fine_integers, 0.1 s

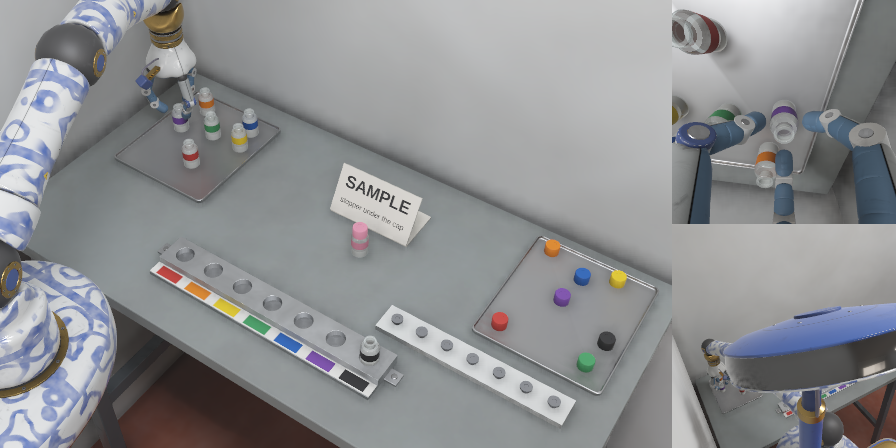R 657 221 61, 0 0 -100, 34 94 -1, 40, tips 0 -28 146, 24 14 146, -25 14 146. Base. Camera -286 -795 1134, 57 39 -72, 56 -83 0
65667,22060,6110,-5416,-30911,80,4024,0,-2771,14640,2441,1414,14634,-2456,1432,14637,0,0,0

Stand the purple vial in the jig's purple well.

65641,22000,4247,-5421,-30930,66,3712,0,-2608,14594,2207,1300,14587,-2198,1229,14584,1,-1,0
